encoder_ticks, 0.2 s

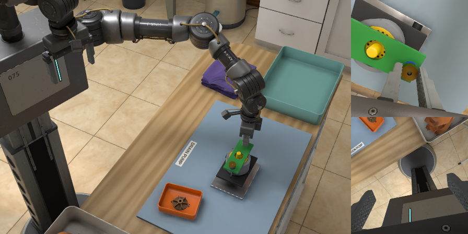R joints 159 -2 -99 95 -64 67 -162, 315 37 1473, 0 0 -100, 0 -100 0, 110. L joints 95 47 -124 62 -63 17 -39, 573 529 1005, 0 0 -100, -53 85 0, 23. Torso joints 889. Base. Camera 1213 -418 2281, -51 47 -72, 69 73 -1
3852,2026,923,3132,1320,2807,209,110,3124,2578,632,2755,1330,2240,1603,23,889,0,0,2048

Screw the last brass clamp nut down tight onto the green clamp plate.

3852,2025,921,3131,1319,2808,208,110,3126,2574,617,2753,1340,2249,1268,19,889,0,0,2048
